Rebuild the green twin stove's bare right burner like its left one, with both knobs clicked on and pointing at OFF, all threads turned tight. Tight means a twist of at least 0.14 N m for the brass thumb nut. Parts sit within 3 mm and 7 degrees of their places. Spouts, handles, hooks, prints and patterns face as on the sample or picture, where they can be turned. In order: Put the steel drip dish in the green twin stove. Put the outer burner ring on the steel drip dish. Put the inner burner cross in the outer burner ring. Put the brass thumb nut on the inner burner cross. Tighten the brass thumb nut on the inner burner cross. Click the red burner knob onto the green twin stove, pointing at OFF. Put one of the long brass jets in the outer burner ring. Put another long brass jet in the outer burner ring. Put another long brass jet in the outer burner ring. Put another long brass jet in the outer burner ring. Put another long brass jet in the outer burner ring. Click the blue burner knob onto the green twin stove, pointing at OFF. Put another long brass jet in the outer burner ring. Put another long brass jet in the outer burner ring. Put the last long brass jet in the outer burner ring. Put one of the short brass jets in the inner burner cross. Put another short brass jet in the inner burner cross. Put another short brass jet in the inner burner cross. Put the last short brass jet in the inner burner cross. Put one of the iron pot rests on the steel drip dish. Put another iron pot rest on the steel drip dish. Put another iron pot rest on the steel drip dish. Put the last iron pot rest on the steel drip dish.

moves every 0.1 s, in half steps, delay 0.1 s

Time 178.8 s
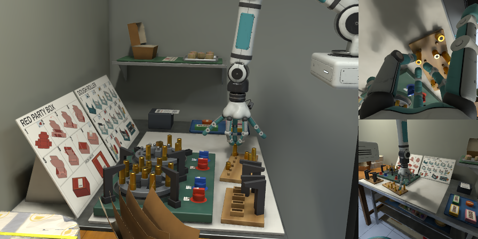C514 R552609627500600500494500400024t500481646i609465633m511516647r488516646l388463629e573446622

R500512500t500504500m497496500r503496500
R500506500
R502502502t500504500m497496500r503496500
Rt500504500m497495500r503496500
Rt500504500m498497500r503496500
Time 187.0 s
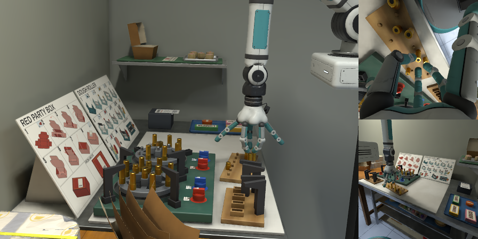C514 R562606599500600500494500400024t500480646i611464631m512516647r488516646l387463629e574442600

R502504502
R503514504
R503520504
R502520502
R502516502t500503500i502499498m498498500r502498500
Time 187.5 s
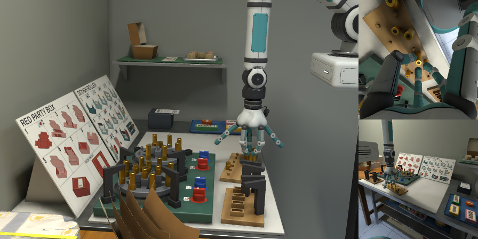C514 R562609599500600500494500400024t500480646i611464631m512516647r488516646l387463629e572445600

R502512502t500504500m497496500r503496500
R502506502t500504500
Rt500504500m497496500r503496500
Rt500504500i502499498m497496500r503496500
Rt500505500m497496500r503496500
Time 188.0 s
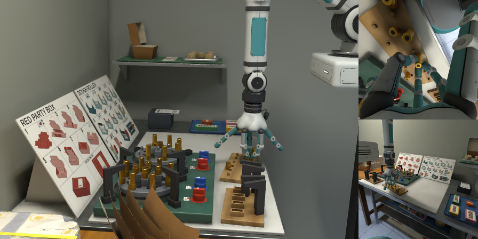C514 R562612599500600500494500400014t500485647i611464631m509512647r491512647l387463629e570447600

Rt500502498m498498498r502498498l500500501
Rt500506496i499500501m497495496r503495496l504501504
Rt500510493i495502505m495493494r505493494l506502505
R500488502i492503507l507502506
R500466502l507502506
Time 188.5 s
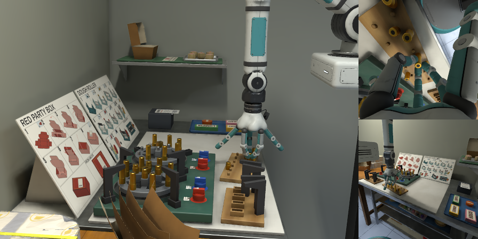C514 R562612599500600500494500400011t500486646i609464632m508511646r492511646l392465634e570447600

R502440502i494502505l505502504
R502416502i494502504m495493496r505493496
R486406502500502500500
R460414502
R430436505500504498500t500509495i495501503l502500501
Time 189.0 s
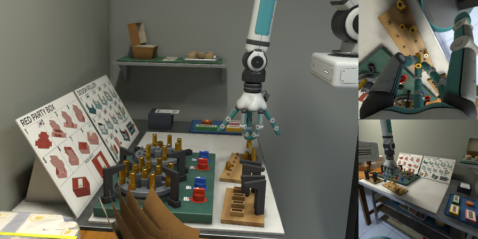C514 R559593599499600500493500400011t500486646i600468640m508511646r492511646l399467639e584433601

R406462507500506498500i494502504
R396482507500508500500
R394488507500508500500l503501502
R394488507500506500500
R394488507500506502500
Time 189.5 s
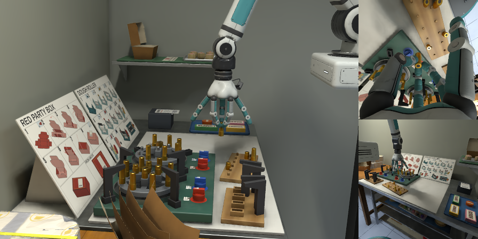C514 R533585601501600500487500401011t500486646i594470644m508511647r492511646l402468641e584433602

R396488507500508502500
R396488509498508502500
R394488509498506502500
R394486507500506502500
R394486507500506500500
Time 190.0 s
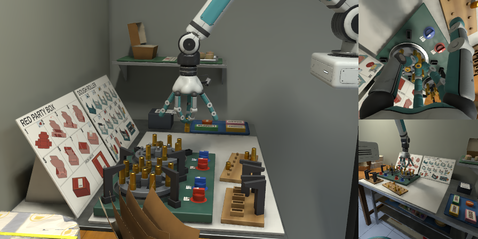C514 R504582602500600500481500402011t500486646i594470644m508511647r492511646l404468642e574443603

R396488507500508500500
R396488509500508502500
R396488507500506502500
R410500506500506502500
R434526504
